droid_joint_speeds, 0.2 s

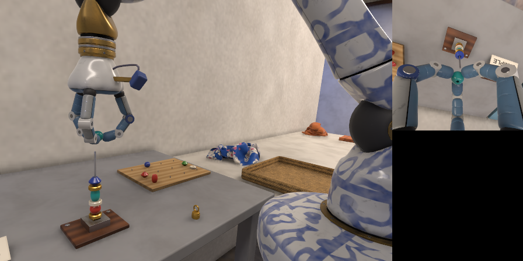R joints -39 28 17 87 -9 66 -33, 374 385 169, 0 0 -100, 0 100 0, 15, tips 0 -16 131, 14 7 131, -13 7 132. Torso joints 528. Base. Camera -72 486 272, 80 -58 -16, -57 -82 7

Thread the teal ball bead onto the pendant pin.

[-0.04, 0.03, 0.01, -0.03, -0.02, 0.00, 0.05, 1.00, 0.000, 0.000, 0.000, 0.000, 0.000, 0.000, 0.000, 0.000, 0.000, 0.000, 0.000, 0.000, 0.00]
